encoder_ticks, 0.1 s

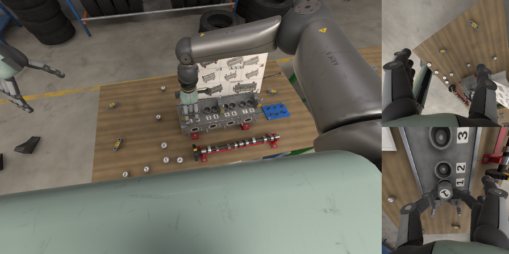R joints 91 15 -111 90 -69 1 -19, 518 -50 173, 0 0 -100, -100 -8 0, 27, tips 0 -24 145, 23 77 146, 0 21 146, -23 77 146. L joints 141 56 -143 98 -79 25 -91, 507 440 400, 0 0 -100, 84 -54 0, 126, tips 0 76 145, 23 -74 147, 0 -74 147, -23 -74 147. Torso joints 858. Base. Camera 118 -6 783, 44 -6 -90, -13 -99 0
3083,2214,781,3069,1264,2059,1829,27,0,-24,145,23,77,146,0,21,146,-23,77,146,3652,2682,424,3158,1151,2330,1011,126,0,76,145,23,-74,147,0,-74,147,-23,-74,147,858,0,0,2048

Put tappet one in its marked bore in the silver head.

3077,2208,779,3060,1268,2056,1826,13,0,-14,142,23,77,146,0,5,141,-23,77,146,3652,2682,424,3158,1151,2330,1012,126,0,76,145,23,-74,147,0,-74,147,-23,-74,147,858,0,0,2048
